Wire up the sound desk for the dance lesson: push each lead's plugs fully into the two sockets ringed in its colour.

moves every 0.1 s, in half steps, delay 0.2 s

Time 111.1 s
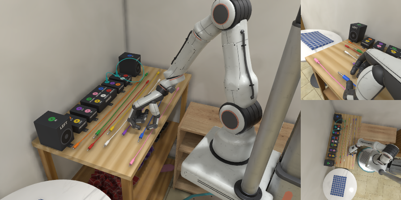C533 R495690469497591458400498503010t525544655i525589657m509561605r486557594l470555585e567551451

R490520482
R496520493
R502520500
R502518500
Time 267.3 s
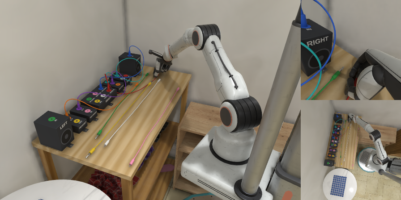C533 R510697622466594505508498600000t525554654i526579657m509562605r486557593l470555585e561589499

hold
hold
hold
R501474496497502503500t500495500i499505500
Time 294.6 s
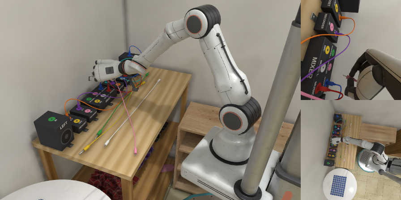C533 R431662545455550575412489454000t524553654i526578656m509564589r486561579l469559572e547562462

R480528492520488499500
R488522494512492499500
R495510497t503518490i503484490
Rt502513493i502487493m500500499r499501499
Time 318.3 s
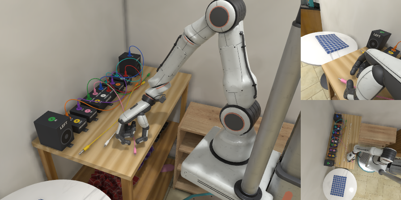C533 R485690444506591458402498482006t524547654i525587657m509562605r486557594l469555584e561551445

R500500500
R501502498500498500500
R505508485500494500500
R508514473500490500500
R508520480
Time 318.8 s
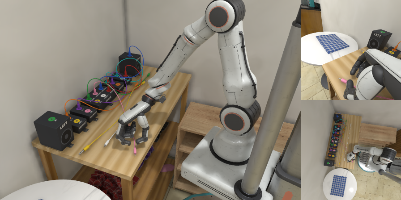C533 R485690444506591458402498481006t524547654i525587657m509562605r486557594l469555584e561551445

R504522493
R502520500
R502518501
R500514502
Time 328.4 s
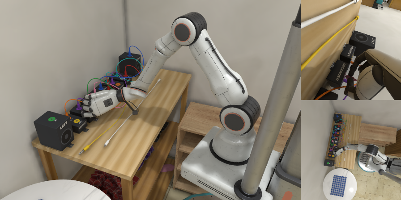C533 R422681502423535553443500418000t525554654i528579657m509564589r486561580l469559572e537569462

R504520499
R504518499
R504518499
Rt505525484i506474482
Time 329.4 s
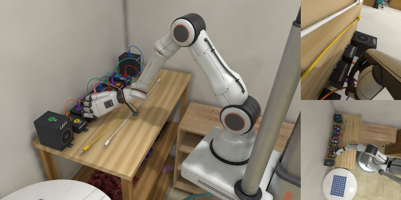C533 R422682502423536553443500418000t523554654i526578657m509564589r486561580l469559572e536570463

hold
Rt504523486i505477484r500501499
Rt505526484i506475482
hold
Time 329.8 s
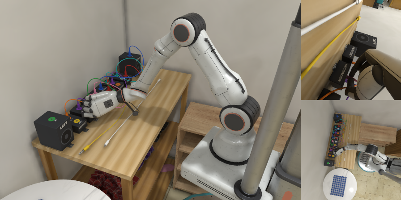C533 R422682502423536553443500418000t524553654i526578657m509564589r486561580l469559572e536569462

Rt503520489i504480488
R501496498t501507497i501493497
R501498498t500499500i500501500
Rt500499500
R504496499t500498500i500503500
R516484490496500499500t500498500i500503500
R532470478491502496500t500494500i499507500m500499503r500499502l500499502
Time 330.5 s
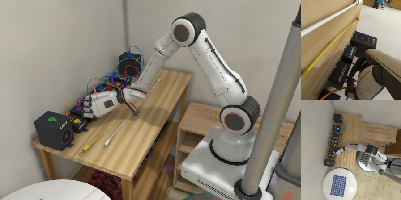C533 R422682502423536553443500418000t524552655i526579657m509564589r486562579l469559572e536569462

R545458471479506490500i499506500m500499508
R552454469466510485500t500497500m500499508r500497508l501497507
R562452473456516479500t501500500m500500509r500498505l501499504
R569456480453524474500m499499507r500498509l501498508
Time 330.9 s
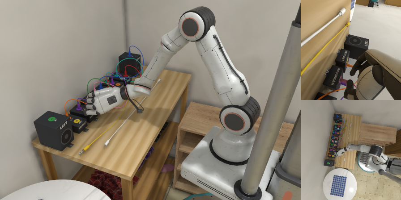C533 R429676497426545550441493420007t524546655i525586657m509563594r486560581l468558574e542563458

R570462494453536474500m500498506r500499507
R566472511455546476500m500499505r500499506l501499506
R553484535462552478500l501500502
R541492554467556481500r500500501l501500501
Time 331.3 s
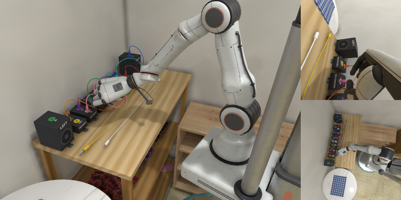C533 R445669493446572544423480439006t525547655i525587657m509561603r486558592l469556583e558553447

R532500568470560484500r500500501
R526504578474562487500
R523510581479564489500
R523512581481564490500
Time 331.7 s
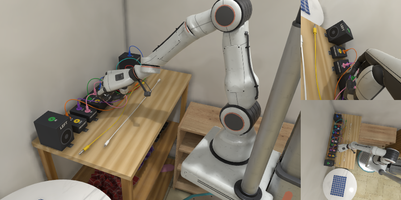C533 R454669505474588540404480481006t525547655i525587657m509561605r486557594l470556584e565550443

R526510576484564492500
R527506574486564493500
R529502571487566497500
R531498571487566499500
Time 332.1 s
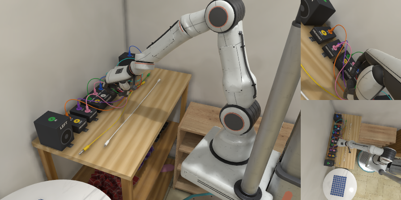C533 R461673521497595532405487529006t525547655i525587657m509561605r486557594l470556584e561551446

R532496568490566500500
R533500564492566502500
R535504562495564503500
R534504560497564503500
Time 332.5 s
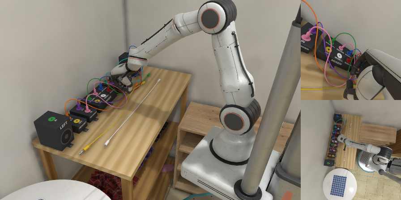C533 R468674535510598519430493571006t525547655i525587657m509561605r486557594l470556584e556554449

R534506560499564504500
R536510559501564506500
R538512559504564507500
R538512559506564507500
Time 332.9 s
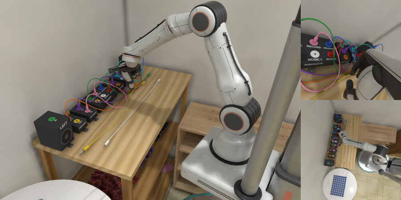C533 R475676547513599509470495595006t525547655i525587657m509561605r486557594l470556584e550558455

R538512559506564507500
R540514558508564506500
R541514554510562508500
R542516550512560507500
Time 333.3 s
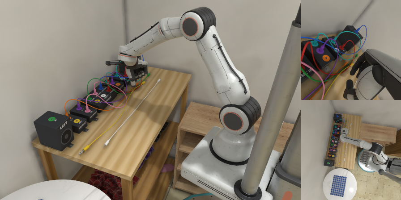C533 R482678559510599506518492598006t525547655i525587657m509561605r486557594l470556584e544564462

R542514550514560507500
R540514548514562509500
R540514546517560510500
R542514546517558510500
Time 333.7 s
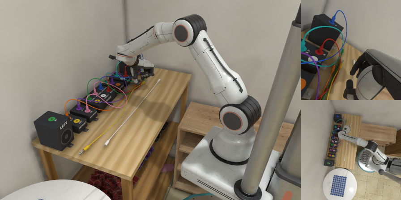C533 R491681571506599511560488579006t525547655i525587657m509561605r486557594l470556584e538573470

R539512544517558510500
R537512545519558512500
R539512544521554511500
R541512542521552511500
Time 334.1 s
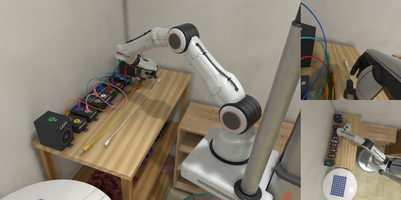C533 R499684581504598520589487544006t525547655i525587657m509561605r486557594l470556584e534583479

R537510536519548512500
R534510529517542510500
R533510525516538507500
R528512522514532507500
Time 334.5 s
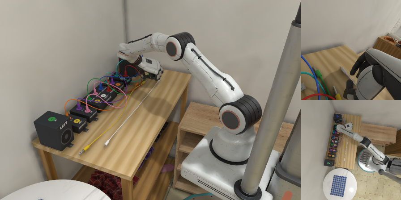C533 R506686591505594533600492506006t525547655i525587657m509561605r486557594l470556584e533594487

R525514519512524506500
R522512513509518504500
R514508505
R504500501
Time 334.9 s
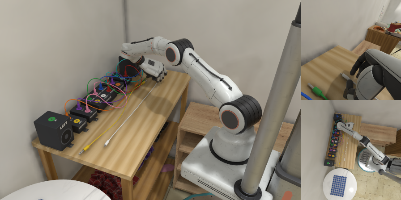C533 R512689596509591540598497483006t525547655i525587657m509561605r486557594l470556584e533603493

R502496500500500500500
hold
hold
R516508508500502500500
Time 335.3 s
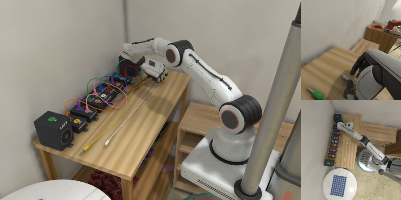C533 R513690597510591541598498480006t525547655i525587657m509561605r486557594l470556584e534604494

R529516518502506500500
R524522515
R505520505
R500518498500500500500
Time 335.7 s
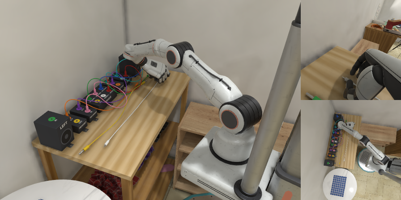C533 R517692599511591541597498478006t525547655i525587657m509561605r486557594l470556584e535607496

R501516498
R501512498
R501512498
hold
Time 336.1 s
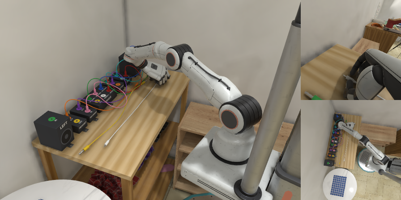C533 R517697600511591541597498477006t525547655i525587657m509561605r486557594l470556584e534610497

hold
Rt499499500
Ri500500499
hold
Rt499499501
Rt499501501i500498500
Rt499504501i500496501
R501500498
Rt500504500i501495500
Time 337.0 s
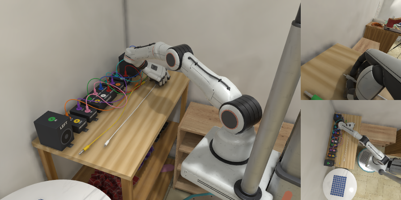C533 R517697600511591541597498478005t525547654i525587656m509561605r486557594l470556584e534610497

Rt500503500i501494500
Rt500503500
Rt500498500i500499499
Rt500506497i501494496m500501498r500500498l500500499
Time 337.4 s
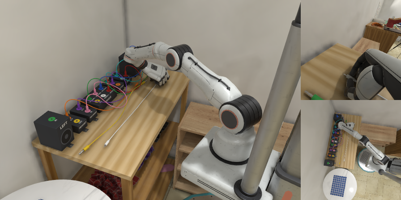C533 R517697600511591541597498478000t525551654i526581657m509561605r486557594l470556584e534610497

Rt501513493i502487492m500500495r500500496l500500496
Rt502519490i503482489r500500496l501501496
Rt502517491i503484490m500500495r500500496l501501496
Rt503519491i503482490m500500495r500500496l501501496
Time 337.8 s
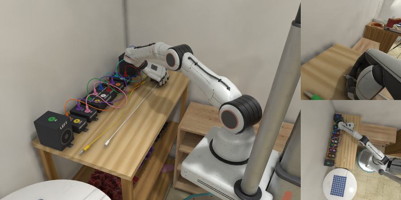C533 R517698600511591541597498478000t525553653i526579656m509562603r486557592l470556583e534610497

Rr500500496
Rm500500496r500501496l500501497
Rm500500496r500501496l500501497
hold
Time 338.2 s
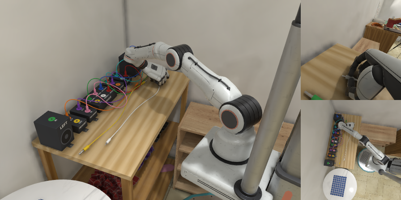C533 R517697600511591541597498477000t522553653i526578656m509562597r486557587l470557578e534610497

Rt506519490m500500496r499501496l500501497
hold
Rm500501497r499502498l500501498
R501492498500498500500
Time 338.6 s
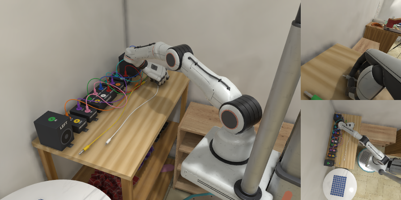C533 R517697600511591541597498478000t522553653i526578656m509562592r486558582l470558574e534610497

R500470500498494499500m500502499r500502499l500501499
R494448501495486497500t506518491i503483490r500502498
R488444503493472496500m500501499
R484454502488458493500t506519490i503482489
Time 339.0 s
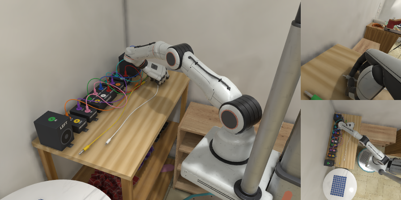C533 R517695600511591540598498480000t522553653i526578656m509563589r486560580l469559572e535609496

R482462500485448489500i498482488
R479466497483442488500
R476470493485442487500
R475472491485442487500t506519489i504483489
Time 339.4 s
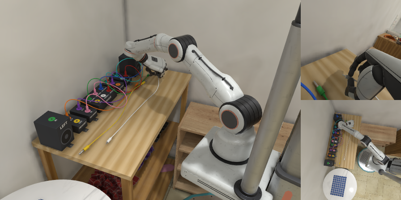C533 R513686600505594534599492509000t523553654i528578657m509564588r486561579l469560572e537597492

R475474491487442487500
R478472493489440488500
R478474493489440488500
R477472491491440486500
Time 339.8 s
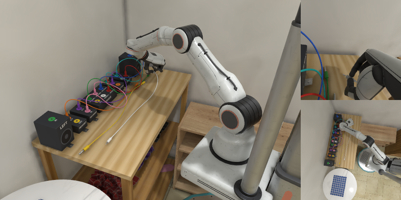C533 R508680598502597524584485552000t525553654i526578656m509564588r486561579l469560572e540585486

R477474491492442485500
R476474493495440487500
R474476494497438486500
R473478492499440486500
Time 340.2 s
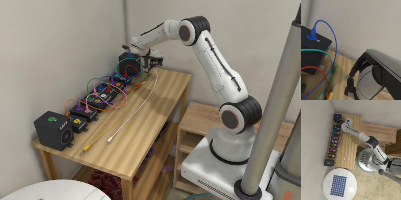C533 R502674596504598517546483587000t525553654i526578656m509564588r486561579l469560572e546573478

R471480490501440485500
R469480491505438486500
R469482491507440486500
R469484491507440486500
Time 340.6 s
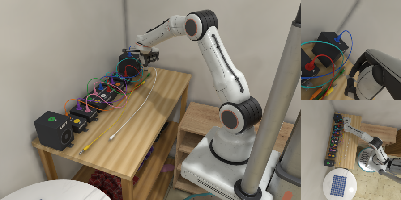C533 R497671595508598518506481598000t525553654i526578656m509564588r486561579l469560572e550569475

R467486491509440486500
R467488491513440485500
R467490491515440486500
R467492491515440486500
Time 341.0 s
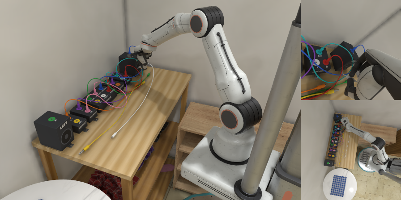C533 R490668594510595528459478589000t525553654i526578656m509564588r486561579l469560572e554565473

R467492491518442488500
R465494490520442487500
R462498486522442489500
R461498484524442490500
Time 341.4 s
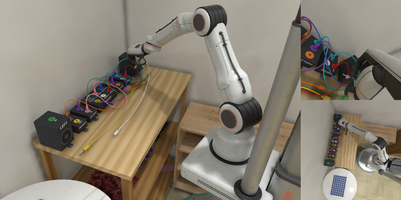C533 R482666593505590544423476559000t525553654i526578656m509564588r486561579l469560572e556564472

R461500484527442492500
R462502486529442493500
R462506488532442495500
R468504493532446497500
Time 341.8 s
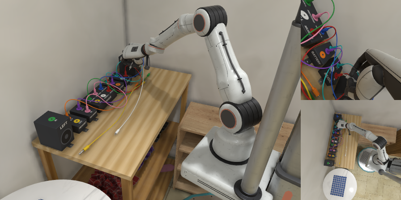C533 R472665590491580559404478515000t525553654i526578656m509564588r486561579l469560572e557565475

R470506497534446498500
R476504502537448500500
R484508504535454502500
R489508505534460504500
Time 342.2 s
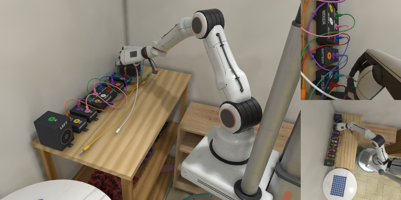C533 R463665589467564570406484470000t525553654i526578656m509564588r486561579l469560572e556570481

R495512505532466505500t502520489i504480488
R499516502526472504500
R500522502519478504500
R500520502514486505500
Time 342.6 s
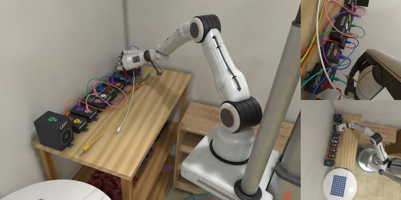C533 R459666589445545570420495440000t525553654i526578656m509564588r486561579l469560572e556577488

R500512500t503520490i503481489
Rt502516492i502485491
Rt502511495i502489494m500501498r500501498l500500499
R501498498t502510495i502490495m500501499r500501499
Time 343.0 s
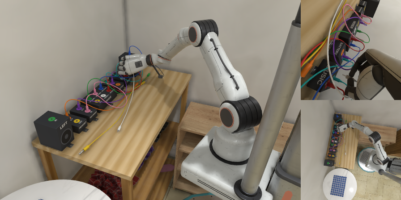C533 R458669590436536568427500431000t524553655i527578657m509564588r486561579l469560572e556582493

Rl501500500
Rm500499501
hold
R501498496
